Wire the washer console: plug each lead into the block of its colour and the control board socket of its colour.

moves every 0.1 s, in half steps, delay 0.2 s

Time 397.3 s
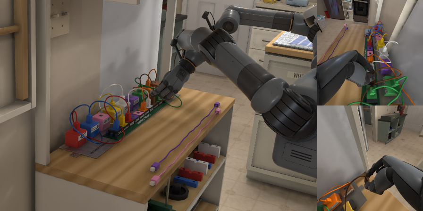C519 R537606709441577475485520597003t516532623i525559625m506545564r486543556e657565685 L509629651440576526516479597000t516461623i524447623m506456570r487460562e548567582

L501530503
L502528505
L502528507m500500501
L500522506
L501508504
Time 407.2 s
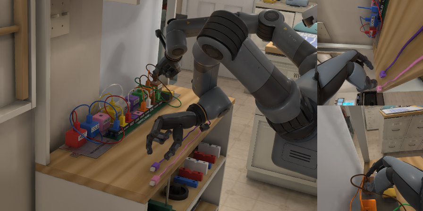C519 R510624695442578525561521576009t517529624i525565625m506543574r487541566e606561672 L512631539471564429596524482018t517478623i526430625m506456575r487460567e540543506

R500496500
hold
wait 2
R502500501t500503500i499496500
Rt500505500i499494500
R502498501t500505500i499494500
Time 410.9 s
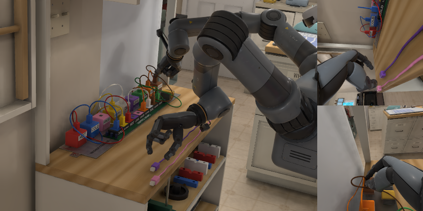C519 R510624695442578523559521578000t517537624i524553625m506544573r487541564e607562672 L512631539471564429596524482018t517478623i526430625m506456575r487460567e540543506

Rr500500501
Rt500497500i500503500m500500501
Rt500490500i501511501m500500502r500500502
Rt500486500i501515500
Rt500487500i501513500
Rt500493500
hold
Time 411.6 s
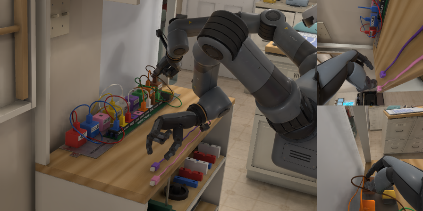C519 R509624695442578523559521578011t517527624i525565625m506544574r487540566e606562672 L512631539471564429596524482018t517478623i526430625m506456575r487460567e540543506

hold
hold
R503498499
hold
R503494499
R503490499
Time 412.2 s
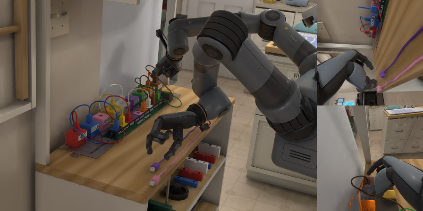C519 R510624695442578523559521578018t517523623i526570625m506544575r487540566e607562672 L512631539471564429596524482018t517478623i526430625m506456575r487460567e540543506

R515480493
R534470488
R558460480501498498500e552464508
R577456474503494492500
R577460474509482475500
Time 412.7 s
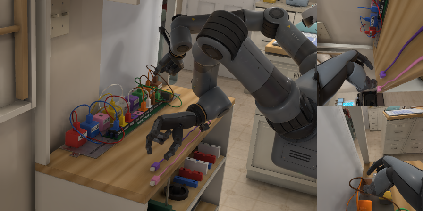C519 R515619694442578523559521578018t517522624i526570625m506544575r487540566e614557674 L512631539471564429596524482018t517478623i526430625m506456575r487460567e540543506

R570472476516472461500
R561484477518466453500
R554490479519464452500
R550496479518466453500
R548500479518466453500
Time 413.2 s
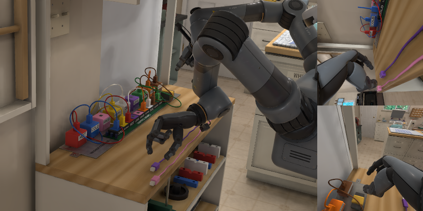C519 R533611687457588522545500589018t517522624i526570625m506544575r487540566e625550674 L512631539471564429596524482018t517478623i526430625m506456575r487460567e540543506

R544504477518466453500
R544508477518466453500
R542510477518466453500
R540512476518466453500e507482487
R538518477518466453500e503482486
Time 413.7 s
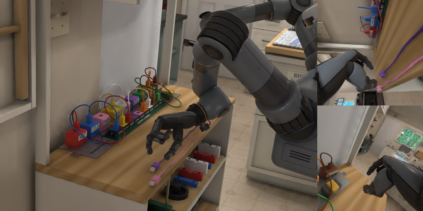C519 R548612681492595531502469595018t517522624i526570625m506544575r487540566e630546672 L512631539471564429596524482018t517478623i526430625m506456575r487460567e540543506

R536522476518466455500
R536526476518466455500
R536528476518464455500
R534534476518464455500
R531538477518466455500
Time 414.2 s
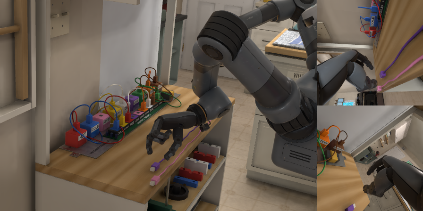C519 R559617676517586549457462582018t517522624i526570625m506544575r487540566e630542669 L512631539471564429596524482018t517478623i526430625m506456575r487460567e540543506

R526544480517468457500
R521546482516470461500
R515546488512480472500
R509540493505490485500
R505526498502496494500
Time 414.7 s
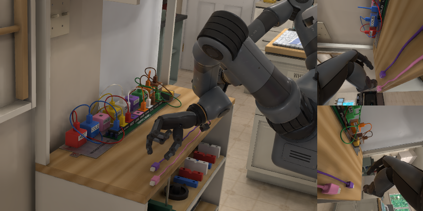C519 R566627671529568567424473560018t517522624i526570625m506544575r487540566e624542666 L512631539471564429596524482018t517478623i526430625m506456575r487460567e540543506

hold
hold
hold
R501514498t500506500i500495500 L500516500500502500500t500495500i500504500
R499530497 L500532500500504500500
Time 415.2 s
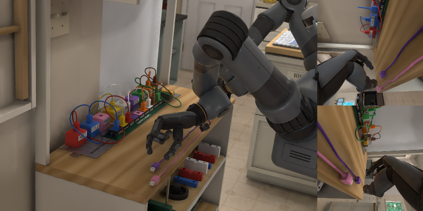C519 R568632670530564571420477555018t517522624i526570625m506544575r487540566e619543665 L512631539471564429596524482018t517478623i526430625m506456575r487460567e540543506

R498536499500498500500i500495500 L497536501500504500500t500495500i500504500
R500532500t500504500i500495500 L498532499t500496500i500504500
R503520499t500504500i500495500 L501520498t500496500i500504500
R500508500t500504500i500495500 L503508499t500496500i500504500
R500502500t500504500i499495500 Lt500496500i500504500
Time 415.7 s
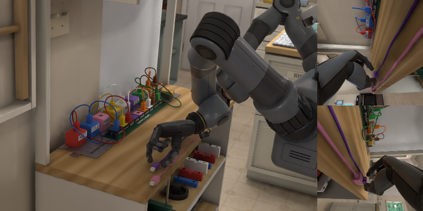C519 R568639670529564571420477555009t517529624i525564625m506544575r487540566e614546665 L512638540469564430595524480010t517472624i525435625m506456575r487460567e536545511

Rt500502500i499495500 Lt500496500i499504500
Rt501503499i500496499 Lt500496500i500504500
Rt502507498i500493497m500500497r500500497 Lt501498499i500502499r500500499
Rt502509497i499491496 L500500500t501494498i499505498m500500498r500500498
R500500500t502506499i500495498m500500497r500500497 Lt501492497i499508497m500500497r500500497
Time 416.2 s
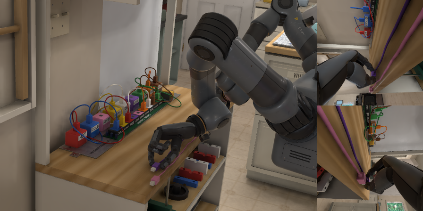C519 R568640670529564571420476554004t516531624i525559626m506544575r487540566e613547665 L512639539469564430595524480004t516468624i525439625m506456575r487460567e536546512

Rt501503499i500497499m500500497r500500497 Lt501493498i499506498m500500497r500500497
R498494499t502504499i500495498m500500497r500500497 L499494502t501495499m500500497r500500497
R496468501499502502500t502508498i500492497m500500497r500500497 L496468505502500501500t502493498i500508497m500500497r500500497
R488436504495504507500m500500497r500500497 L488436509508496503500t502492498m500500497r500500497
R470408508490512518500t501509497i499492497m500500497 L474410520519486507500m500500497r500500497
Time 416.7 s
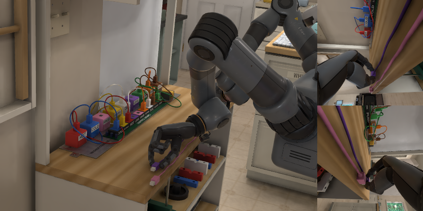C519 R567639670529564571420477555003t516532623i525559625m506544569r487541561e615545665 L512638540469564430595523480002t516467623i525440624m506456571r487459563e537544510

R450394514484522528500m500500497r500501498 L458398536531474513500m500500497r500500497
R433404521479526537500t502509498m500500497 L444406552541468516500m500500497
R426420529477528541500 L438422563545466518500t502491497i499509497m500500497r500499498
R428436530477528543500i499490497m500501499r500501499 L440438568544466520500t502488497i499511497
R433448529477528543500t503512497i499488496e495502502 L446450570544466520500t503487496i499513495m500499498r500499499
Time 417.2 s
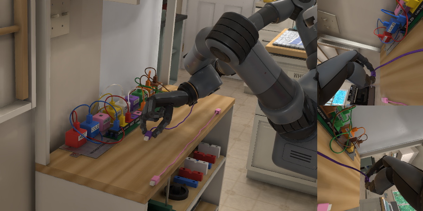C519 R555615673523580556437468571002t516533623i525559624m506544564r487541558e628541668 L502615549475579443593535507002t516467623i525440624m506456566r487459558e544542501

R441460530477528541500t503514496i499486495r500501499 L453462568544464520500t503485495i499515494r500499499
R448470528477528541500t503516495i499484494 L459470568545464518500t504483494i499517493r500499499
R455478527477528543500t504518494i499482493 L467480569547466518500t504481493i499518492
R461482527477528543500t504520493i498481491 L476484570546466520500
R468488525477528543500 L487490567544466520500
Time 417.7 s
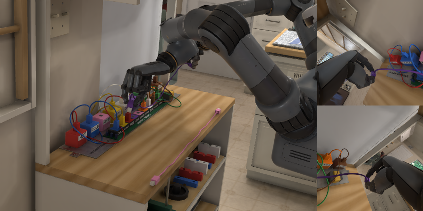C519 R538604680501595533472469591002t515533623i525558625m506545564r486543557e626544669 L489604569475593472577536552001t515466623i525441624m506455564r486458557e539541515

R474494525477528543500 L493496568544466520500
R479498522477528543500t506519493 L500502568546466520500
R486504521477528541500 L508508568547466518500
R493506519477528541500t507516495i499485494m500500499 L517514567547466518500e495506545
R498510516477528543500t506510497i499490496 L524522565546466520500t506485495i499516494e497506545
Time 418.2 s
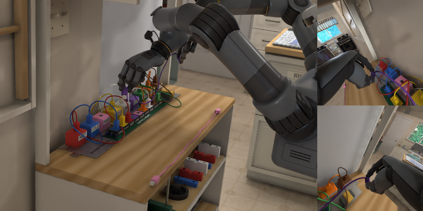C519 R529602686473595516504484599001t514534623i524558624m506545564r486543557e627547673 L486603587464593499553521582001t515465623i525441624m506455564r486457556e537542525

R504512512477528543500t505508498i499492497 L534532567546464520500t506487496i499514495e496510547
R507514509477528541500 L541544565545466518500t505489497i499512496
R508514507483520530500 L543562558533476514500t504491497i499510496
R509514503490512518500 L539578545521486507500t503493498i499509497
R506510500 L527574531509494503500
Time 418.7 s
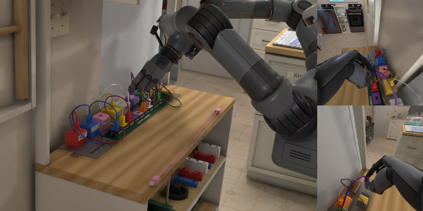C519 R528604689442581508532513594003t516533623i525559625m506545563r486543557e633552678 L493610606446581522522488597002t516466623i525440625m506455564r486457556e535545538

L514558513t503490497i499510496
R501500498500500500500 L504532501t502492498i499508497
L501512498
hold
hold
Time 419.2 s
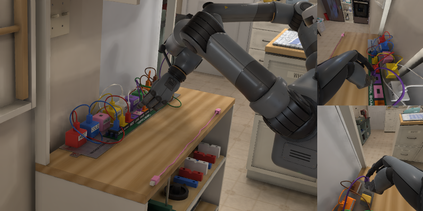C519 R529606690436576508536520591003t516533623i525559625m506545563r486543557e636553679 L499626613441577526516480597003t517467623i525440624m506455564r486457556e533551548

L487500506
L475504510497500501500
R500500500 L476510509497500503500
L483512505
L493510502
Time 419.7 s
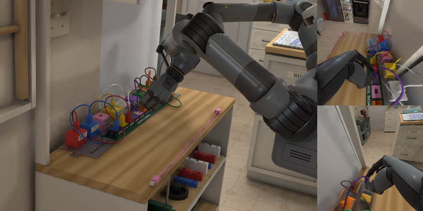C519 R529606690436576508535520591003t516533623i525559625m506545563r486543557e636553679 L496627614441577525516481597003t517467623i525440624m506455564r486457556e532552549

L498508499
L500508500500498500500
L500508500
L501506498504498499500
L499508496507496498500
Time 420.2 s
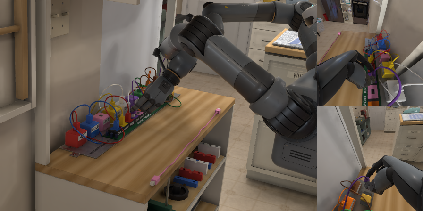C519 R529606690436576508535520591003t516533623i525559625m506545563r486543557e636553679 L494629615440576524516481597003t517467623i525440624m506455564r486457556e532554551

L498510499503496499500t502489497i499510496
L499510504498496499500t502487496i499512495
L499508504501498498500t502485495i499514495
L499506497508498496500t503483494i499515494
L499504497505500498500t503481493i498517493
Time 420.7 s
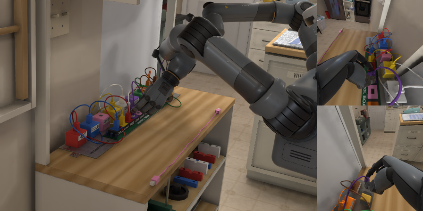C519 R529606690436576508535520591003t516533623i525559625m506545563r486543557e636553679 L494631615440576524512479597002t517467623i525441624m506455564r486457556e531555551

L500502500498502499500i499518492
hold
hold
hold
hold
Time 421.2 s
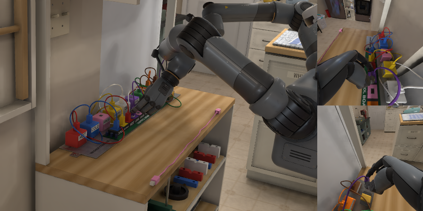C519 R529606690436576508535520591003t516533623i525559625m506545563r486543557e636553679 L494631615440576525512477597001t516466623i525441624m506455564r486457556e531555550

L500500500498500499500t502490497i499509497
Lt501500500i500500501
Lt500501500i500499500
Lt500502500i500499500
Li500499499
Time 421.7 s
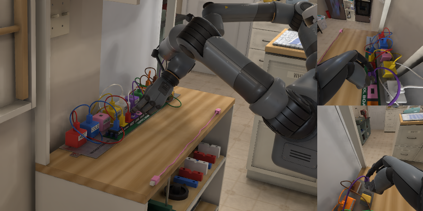C519 R529606690436576508535520591003t516533623i525559625m506545563r486543557e636553679 L494631615440576525512478597003t515467623i525440624m506455564r486457556e531555550

hold
L502498501
L502496501500502500500
L500492500500504500500
L497486501498504499500i500501500
L497482501498504499500
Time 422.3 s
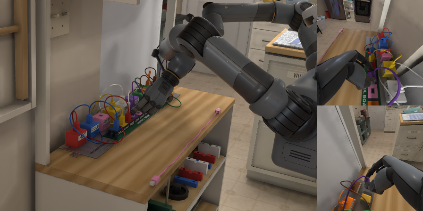C519 R529606690436576508535520591003t516533623i525559625m506545563r486543557e636553679 L494630615441576525513478597006t515469623i525438624m506455564r486457556e531555550

L498480499
L500484500498502499500
L500492500t501502500i500499500m500501505r500501504
Li500498501m500500506r500502506
Lt501502501m500500506r500502507
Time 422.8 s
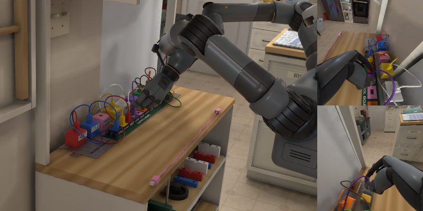C519 R529606690436576508535520591003t516533623i525559625m506545563r486543557e636553679 L494626615442577526516480597005t516469623i525439624m506455565r487458557e532553549

Lm500500506r500501506
Lt501496500i500504500m500501506r500500505
Rt501509498 Lt500495500i499505500
L500502500t500495500i499505500r500500501
Lt500496500i500504500
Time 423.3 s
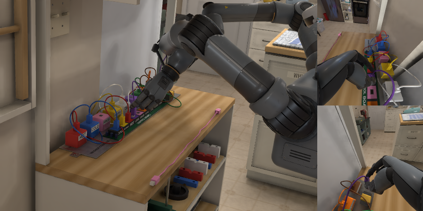C519 R529606690436576508535520591003t516532623i525559625m506545563r486543557e636553679 L493626615442577526516480597003t517468623i525440625m506456575r487460567e532553549

Lt501499499i500503499
Lt501491497i499510496m500500498r500500498
Lt500499500i500501500m500499500r500501500
Lt500492498i499508497m500500498r500500499
Lt500497499i500504499m500500497r500499498
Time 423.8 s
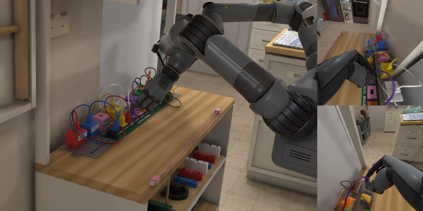C519 R529606690436576508535520591003t515533623i525559625m506545563r486543557e636553679 L493626615442577526516480597000t517463622i524446624m506456574r487460566e532553549

Lt500496499r500500497
Lm500500497r500500497
L501500498m500500497r500500497
Rt503509497 L499502496
L499504497m500500498r500499498
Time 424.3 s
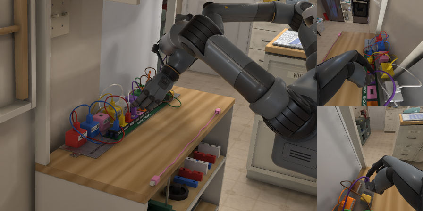C519 R529606690436576508535520591003t515533623i525559625m506545563r486543557e636553679 L493626615442577526516480597000t517463623i524446624m506456570r487460563e532553549

L501506498
L500508500m500500499
L500512500500500500500e504500506
Re499496496 L497518501
L497522503m500500501
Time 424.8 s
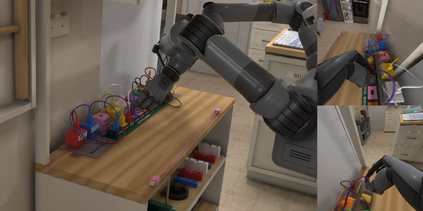C519 R529606690436576508535520591003t516533623i525559625m506545563r486543557e636553679 L494627615441577526516480597000t517463623i524446624m506456568r487459560e532553549

L493524502t500495499i500505499r500500501
L494526500t500494498i499506498
L496522499t500492498i499507498
L497524497t500491497i499508497m500500499r500500499
L499526497t501489497m500500498r500500498
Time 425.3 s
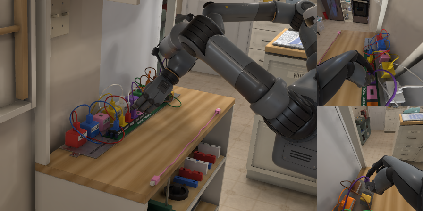C519 R529606690436576508535520591003t516533623i525559625m506545563r486543557e636553679 L493629615441576526516479597000t517463623i524447624m506456569r487459561e532553550

L500526500t501488496i499509496m500500497r500499497
L502526501t501489497i500507497m500500497
L501526503t501490497r500499498
L501518504i500506497m500499498
L501506503
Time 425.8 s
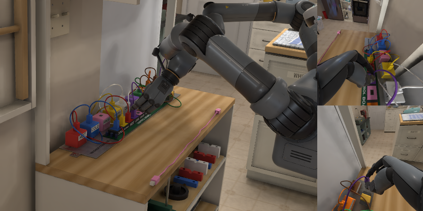C519 R530606690436576508535520591003t516533623i525559625m506545563r486543557e636553679 L493629615440575526516479596000t517464623i524448624m506456565r487458558e532553550

L500500500i499508497r500500499
L501498498t501487496i499511495
Rt504509498 L501500498t501486496i499513495
Lt501487496i499512495
Lt501489496i499510496
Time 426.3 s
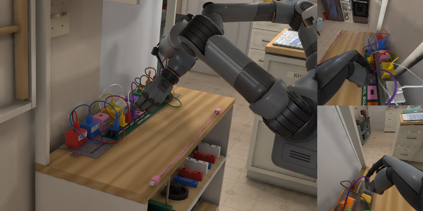C519 R529606690436576508535520591003t516533623i525559625m506545563r486543557e636553679 L493629615441577526516480597000t517463623i524447624m506455564r486457557e532553549

Lt501491497i499508497
Lt501493498i500506498r500500501
Lt500502500i500497500m500501504r500501504
Lt500511500i501486500m500501509r500500507
Lt500514500i501483500m500499508r500502508
Lt500513500i501486501m500500506r500502506
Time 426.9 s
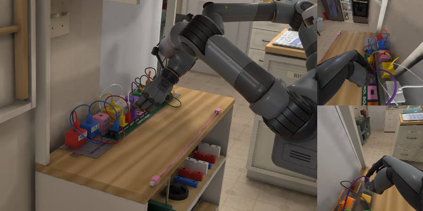C519 R529606690436576508535520591003t517532623i525559625m506545563r486543557e636553679 L493628615442577526516480597000t517463623i524447624m506455565r487458558e532553549

Lt500507500m500500504
Lt500502500i500498500m500501502
hold
hold
L500498500
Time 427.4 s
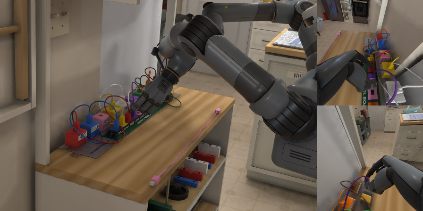C519 R529606690436576508535520591003t517532623i525559625m506545563r486543557e636553679 L493629615442577526516480597018t517478623i526430625m506456575r487460566e532553549

L502496501
L503492499
Rt501509497 L509488493
L522482480
R492498487500502500500 L533476459
R477494462 L541468432496502499500
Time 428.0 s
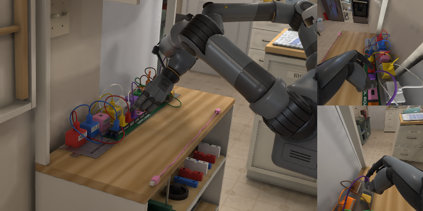C519 R529606690436576508535520591003t516532623i525559625m506545563r486543557e636553679 L495627614442577526516480597018t517478623i526430625m506456575r487460566e533551547

R459488435500504500500 L538466409486510493500
R444482413500508500500 L527468397470522488500
R435480401500512500500e407476446 L518474400458532481500
R430480397500514500500t503510498e400480433 L511480407452534479500
R427482398500516500500t503512497i499489496e397492424 L506484409452534479500
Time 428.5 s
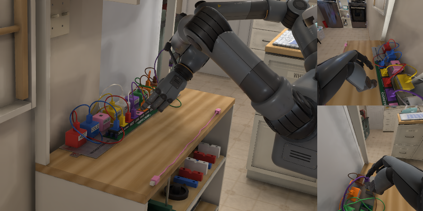C519 R519603675437577511540520589003t516533623i525559625m506545563r486543557e619549671 L504618593449583521527493596018t517478623i526430625m506456575r487460566e535544526

R426486398500518500500t504514496i499487495e397506413 L503488412453534482500
R428500403500520500500t504516495i499484494e401518408 L500492415453534482500
R435520414500520500500t504518494i499483493 L499496419454534480500
R451538440499514502500t504520493i499481492 L497498425454534480500
R473546469499506502500 L496500427453534482500e519508445
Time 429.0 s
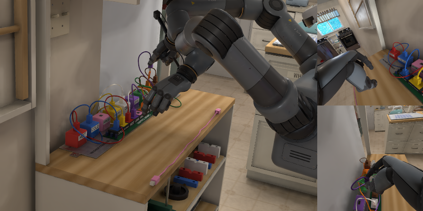C519 R500601648441578521555520581002t516533623i525559625m506545563r486543557e592551647 L506615568467594495558524578018t517478623i526430625m506456575r487460566e539544507

R490536492 L495504430453534482500e519510445
R500516500t505516495i499484493 L494506432453536482500e517518445
R500504500t504510497i499490496 L492510432453536482500e514528441
Rt504508498i499492497 L491516433453536482500e509548433
L490520437453536482500e505570425
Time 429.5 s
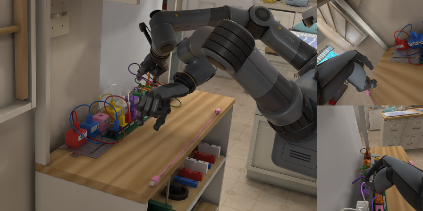C519 R495610642441578524559521578002t515534623i525559625m506545563r486543557e587556643 L504616549476591467581537545018t517478623i526430625m506456575r487460566e543547495

Ri499491497 L489524439453534482500e509580427
Rt503508498 L489528445455534482500e517576434
L491532454459532484500e522568444
R502500501 L492532463467526486500
L494534475478516490500
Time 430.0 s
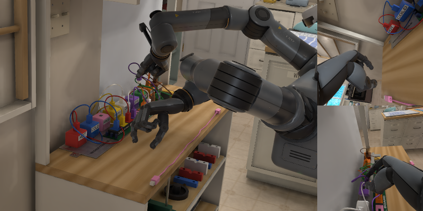C519 R495610642441577523558521578003t516533623i525559625m506545563r486543557e587556643 L501622530474573437595531497018t517478623i526430625m506456575r487460566e547568473

L498526489487510495500
L499514496
hold
hold
hold
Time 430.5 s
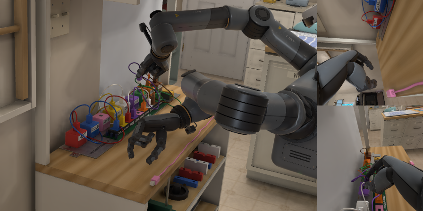C519 R495610642441578523558521578003t517533623i525559625m506545563r486543557e587556643 L500628525471564429595524482018t517478623i526430625m506456575r487460566e549572470

R489512500
R478528501
R480544502
R487550500
R496544501
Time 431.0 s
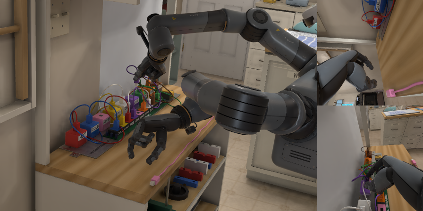C519 R492614642441578523559521578003t517533623i525559625m506545563r486543557e585558642 L500628525471564429595524482018t517478623i526430625m506456575r487460566e549572470

R499534502
R500520500
R500506500
Rt501509498
hold
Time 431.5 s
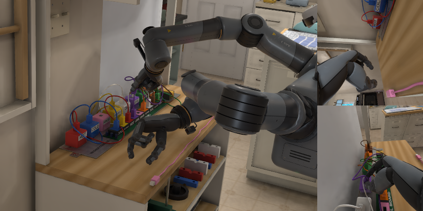C519 R491623643441578524559521578003t517533623i525559625m506545563r486543557e583563642 L500628525471564429595524482018t517478623i526430625m506456575r487460566e549572470

hold
hold
R497504501501500498500
R493508502499500497500
R488506504
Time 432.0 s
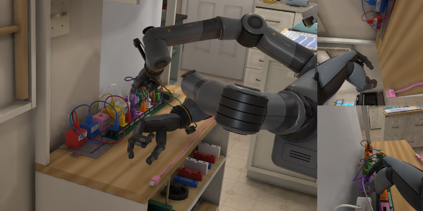C519 R491623643441578523559521578003t516533623i525559625m506545563r486543557e583563642 L500628525471564429595524482018t517478623i526430625m506456575r487460566e549572470

R485502507
R490500511
R500500511
R504502508
hold
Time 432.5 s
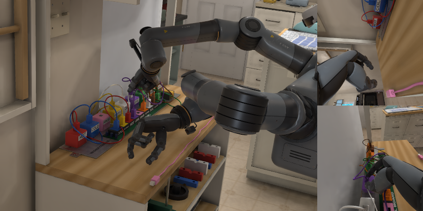C519 R489624645442578523559520578003t516533623i525559625m506545563r486543557e581565641 L500628525471564429595524482018t517478623i526430625m506456575r487460566e549572470

R499504502
R500506500497502501500
R502508501495504502500
R501510503493504502500t502510497i499489496
R500512500497502501500t502512496i499487495
